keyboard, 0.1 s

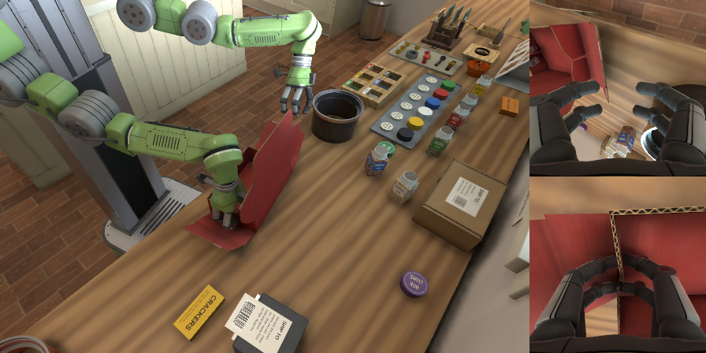R -92 702 435, 0 100 -1, 47 1 88, 0, tips 19 -2 140, 18 12 144, -18 7 130, -18 -7 130. L 98 614 764, -7 89 -45, 48 42 77, 45, tips 18 30 131, 18 -31 131, -18 -29 130, -18 30 130. Base. Camera 727, 0 77 64, 100 0 0

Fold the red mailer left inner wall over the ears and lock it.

L> a4 f17 w8 k2 j1 x1
